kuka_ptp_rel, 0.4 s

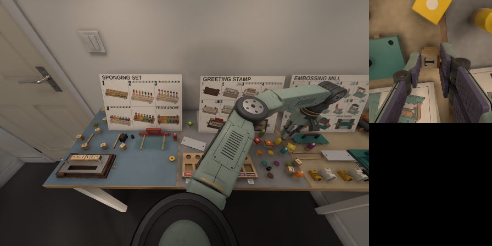R joints 28 99 96 50 79 91 112, 640 -539 41, 0 0 -100, 16 99 0, 24. Torso joints 609. Base. Head 0 46. Camera 237 0 540, 70 0 -72, 0 -100 0

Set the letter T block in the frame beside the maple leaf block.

PTP_REL {A1 0.12, A2 0.66, A3 -0.30, A4 -0.29, A5 -0.29, A6 0.72, A7 0.13}
GRIP(18.5)
